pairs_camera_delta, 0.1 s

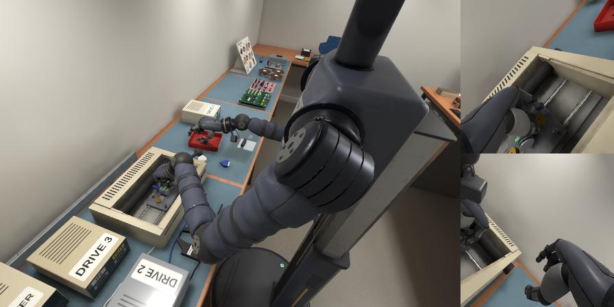R -154 -72 985, -64 52 57, -77 -48 -43, 32, tips 15 15 124, 15 79 125, 6 43 74, -10 41 66, -21 39 59. L -256 127 914, -10 77 63, 80 44 -41, 1, tips 0 -34 125, 28 -56 126, 7 -45 70, -10 -41 63, -21 -41 56. Base. Camera 764, 10 -77 -63

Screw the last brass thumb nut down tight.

R: position x=+0 y=+0 z=+0 grip=+1 thumb thumb_x=+0 thumb_y=+0 thumb_z=+0 middle middle_x=+0 middle_y=+0 middle_z=-1 ring ring_x=+0 ring_y=+0 ring_z=+0 little little_x=+0 little_y=+0 little_z=+0 | L: position x=+0 y=+0 z=+0 rotation rx=+0.1 ry=+0.1 rz=+0.0 grip=+7 thumb thumb_x=+4 thumb_y=+6 thumb_z=+0 index index_x=-3 index_y=-6 index_z=+0 middle middle_x=+0 middle_y=+0 middle_z=-1 ring ring_x=+0 ring_y=+0 ring_z=-1 little little_x=+0 little_y=+0 little_z=+0 | base forward=+0 left=+0 turn_left=+0.0
